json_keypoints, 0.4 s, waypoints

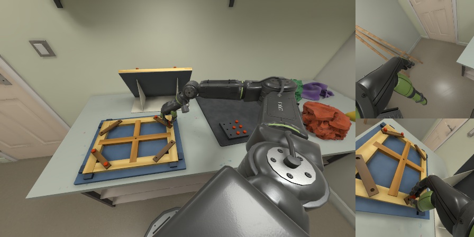R 462 -291 80, 0 -1 -100, 71 71 -1, 6, tips 16 36 124, 24 56 125, 6 59 125, -10 43 56, -22 42 51. L 298 449 421, 0 0 -100, -82 -57 0, 96, tips 15 12 123, 21 -106 124, 4 -106 125, -13 -107 122, -28 -104 102. Base. Head -38 45. Camera 84 -50 550, 55 -44 -71, -62 -78 0
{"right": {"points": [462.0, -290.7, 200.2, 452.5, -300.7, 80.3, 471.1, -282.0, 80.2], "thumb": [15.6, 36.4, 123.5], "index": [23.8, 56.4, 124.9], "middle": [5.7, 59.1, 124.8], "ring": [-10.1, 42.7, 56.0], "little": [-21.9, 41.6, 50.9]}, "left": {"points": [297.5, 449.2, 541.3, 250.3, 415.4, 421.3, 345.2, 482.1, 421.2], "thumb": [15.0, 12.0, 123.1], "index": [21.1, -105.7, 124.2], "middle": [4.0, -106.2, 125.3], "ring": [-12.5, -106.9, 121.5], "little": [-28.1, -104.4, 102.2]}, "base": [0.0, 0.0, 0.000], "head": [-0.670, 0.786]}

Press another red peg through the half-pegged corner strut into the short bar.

{"right": {"points": [461.5, -290.9, 190.0, 454.0, -298.7, 70.1, 468.1, -284.5, 70.0], "thumb": [16.4, 55.3, 116.6], "index": [21.4, 47.2, 121.7], "middle": [5.5, 48.6, 119.9], "ring": [-9.6, 41.5, 56.1], "little": [-20.8, 39.9, 52.3]}, "left": {"points": [297.5, 448.7, 541.6, 249.7, 415.3, 421.8, 345.0, 481.4, 421.4]}, "base": [0.3, 0.4, 0.000]}
